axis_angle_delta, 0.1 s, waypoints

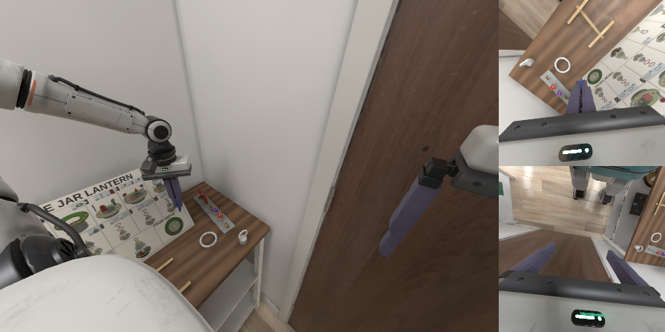R 366 -70 376, 0 0 -100, 0 100 0, 128. L 300 510 184, 0 0 -100, -79 61 0, 3. Base. Head 40 32. Camera 139 58 589, 65 55 -53, 64 -77 0

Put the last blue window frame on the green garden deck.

right position: 0.0 0.0 0.0
left position: -0.1 -0.1 0.0; rotation: -0.06 -0.08 -1.00 0.1; gripper: 0.0
base: -1.6 0.0 0.0
head: -1.0 0.4
